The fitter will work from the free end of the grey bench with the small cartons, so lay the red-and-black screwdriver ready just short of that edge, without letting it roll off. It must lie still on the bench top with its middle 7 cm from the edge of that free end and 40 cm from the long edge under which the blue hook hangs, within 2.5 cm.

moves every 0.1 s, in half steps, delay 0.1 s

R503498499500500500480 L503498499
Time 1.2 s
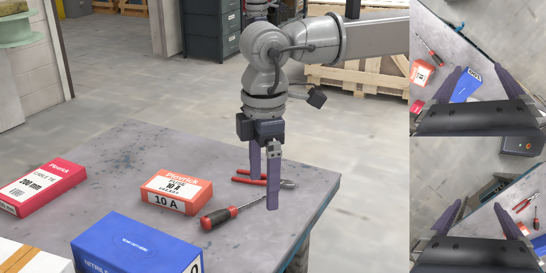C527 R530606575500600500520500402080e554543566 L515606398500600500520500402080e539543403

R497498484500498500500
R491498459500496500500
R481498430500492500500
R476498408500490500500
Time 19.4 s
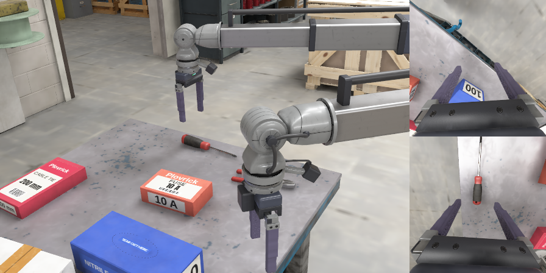C527 R477639553500600500442500419080e502576549 L515639398500600500520500402080e539576403

hold
hold
hold
hold
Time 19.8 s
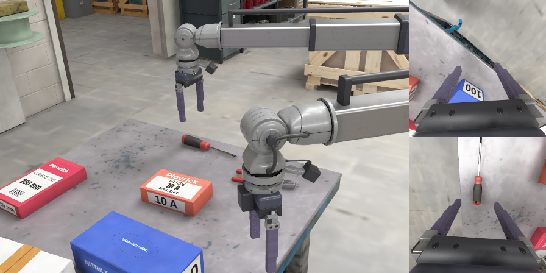C527 R477639553500600500442500419080e502576549 L515639398500600500520500402080e539576403

hold
hold
hold
hold
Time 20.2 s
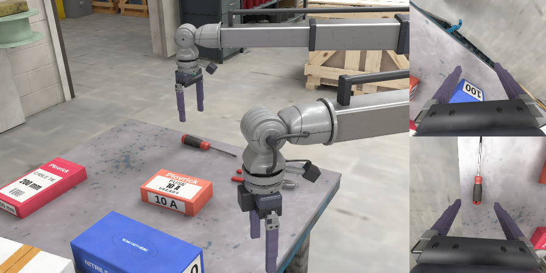C527 R477639553500600500442500419080e502576549 L515639398500600500520500402080e539576403

done
